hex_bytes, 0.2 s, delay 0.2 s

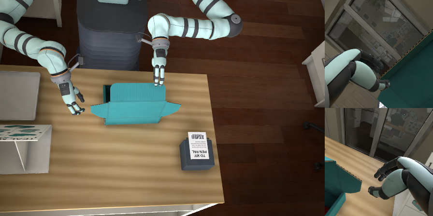R -88 1016 463, 46 89 1, 4 -1 -100, 23, tips 13 22 104, 18 57 105, 3 59 105. L 167 959 556, 4 81 -58, -9 58 81, 30, tips 13 -18 104, 18 -61 106, 4 -61 106. Base. Camera 1221, 18 89 42, 98 -19 0

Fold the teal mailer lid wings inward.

8008008008008008009F68008008008008008008008008006B97748386578A37E49FC800800800800800800800800800800800800
